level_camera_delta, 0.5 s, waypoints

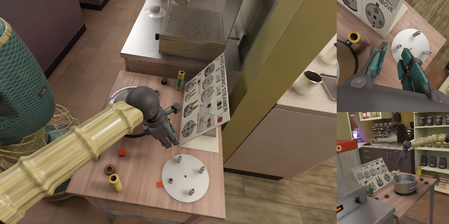R 60 580 329, 39 92 10, 25 0 -97, 35. Camera 756, 8 79 60, 100 -10 0

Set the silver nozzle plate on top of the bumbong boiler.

R589543375500503499500
